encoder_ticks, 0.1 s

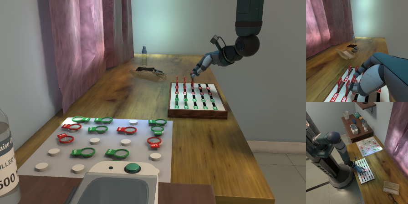R joints 17 58 125 -61 56, 570 -123 98, 63 32 -71, 52 -85 7, 8, tips 15 30 124, 16 62 126, 7 45 63. Torso joints 714. Base. Camera 85 833 354, 54 -77 -33, -82 -58 0
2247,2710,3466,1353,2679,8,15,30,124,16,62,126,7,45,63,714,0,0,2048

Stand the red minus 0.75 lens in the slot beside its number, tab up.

2259,2739,3448,1339,2703,0,16,42,121,17,51,122,7,45,64,714,0,0,2048
